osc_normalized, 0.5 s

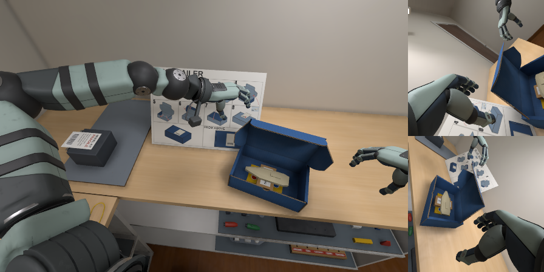R 512 -198 1025, 9 6 -99, 61 79 11, 65, tips 13 0 104, 17 78 106, 3 78 105, -11 79 102. L 540 156 1068, 37 -27 -89, -61 65 -45, 61, tips 13 -2 105, 18 -76 106, 3 -77 105, -11 -79 102. Base. Head 28 47. Camera 124 37 1415, 60 32 -73, 47 -88 0

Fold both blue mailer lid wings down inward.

[0.282, 0.266, 0.239, 0.373, -0.374, 0.078, -0.61, 0.000, 0.000, 0.000, 0.000, 0.000, 0.000, 0.000, 0.000, 0.000, 0.000, 0.000, 0.000, 0.000, -0.001, -0.002, -0.003, 0.006, 0.000, -0.61, -0.006, -0.006, 0.001, 0.000, 0.000, 0.000, 0.000, -0.014, 0.000, 0.000, 0.000, 0.000, 0.000, 0.000, 0.000, 0.000, 0.000]
